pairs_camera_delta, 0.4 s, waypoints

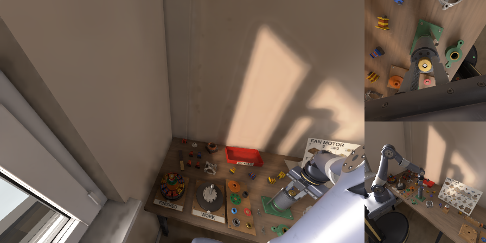R 506 323 554, 0 81 59, 39 55 -74, 28. Base. Camera 764, 0 -81 -59

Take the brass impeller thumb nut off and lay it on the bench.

position x=+0 y=+0 z=+0 rotation rx=-0.1 ry=+5.7 rz=+4.1 grip=+6 | base forward=+0 left=+0 turn_left=+0.0
